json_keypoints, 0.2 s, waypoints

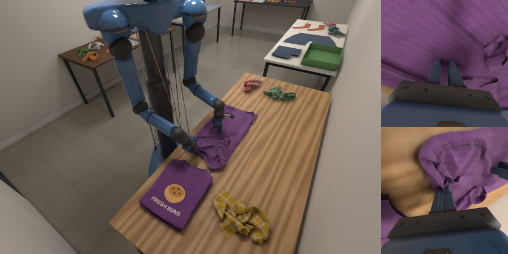R 420 29 838, 5 52 -85, -49 76 43, 4. L 330 262 815, 7 5 -100, 75 -66 2, 21. Base. Camera 1127 -357 1798, -66 32 -68, 47 88 -4
{"right": {"points": [413.9, -32.5, 940.5, 426.2, 20.4, 832.8, 414.3, 38.6, 843.0]}, "left": {"points": [321.6, 256.0, 934.9, 345.7, 248.0, 815.8, 314.6, 275.4, 814.9]}, "base": [0.0, 0.0, 0.000]}

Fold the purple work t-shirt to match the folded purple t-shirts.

{"right": {"points": [414.9, -32.4, 940.2, 426.1, 21.8, 833.3, 415.7, 37.6, 842.2]}, "left": {"points": [321.2, 256.4, 931.0, 346.1, 247.7, 812.1, 314.6, 275.5, 810.9]}, "base": [0.1, 0.0, 0.000]}
